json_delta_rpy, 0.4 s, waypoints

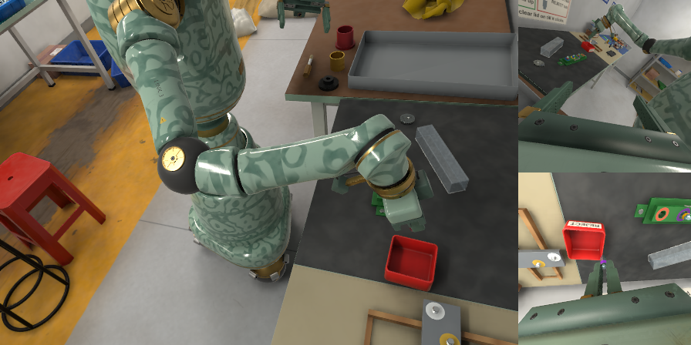R 531 -507 105, 37 2 -93, -5 100 0, 9. L 334 48 200, 7 -96 -28, -94 -16 31, 110. Base. Camera 398 -884 682, -20 64 -74, 98 10 -18

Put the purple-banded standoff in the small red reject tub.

{"right": {"position": {"x": 7.3, "y": -36.9, "z": -49.5}, "rotation": {"roll": -0.6, "pitch": -0.3, "yaw": -4.5}, "grip": 0.06}, "left": {"position": {"x": 0.1, "y": -0.1, "z": -0.7}}, "base": {"forward": -0.1, "left": -0.6, "turn_left": 0.0}}
